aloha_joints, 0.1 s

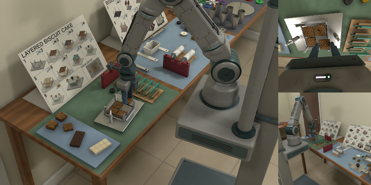R joints -19 31 -4 128 6 21 11, 436 104 875, 0 0 -100, -2 -100 0, 39. Torso joints 555. Base. Camera -145 1244 1982, 32 -70 -64, -91 -42 1
[-0.326, 0.542, -0.066, 2.233, 0.099, 0.366, 0.195, 0.36, 0.555, 0.000, 0.000, 0.000]

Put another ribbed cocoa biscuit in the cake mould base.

[-0.317, 0.599, -0.055, 2.229, 0.105, 0.312, 0.189, 0.31, 0.555, 0.000, 0.000, -0.001]
